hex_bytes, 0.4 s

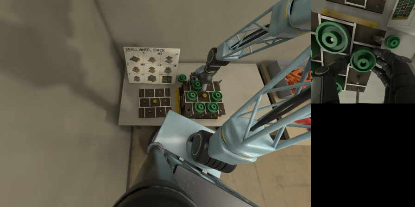R 304 687 385, 0 100 2, -17 -2 99, 73, tips 0 -49 176, 30 35 178, 0 48 178, -30 38 178. Base. Camera 868, 0 94 33, 100 0 0

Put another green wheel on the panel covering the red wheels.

8098226EF81B80480158780073A80180092D8038008B8801800914802800800800
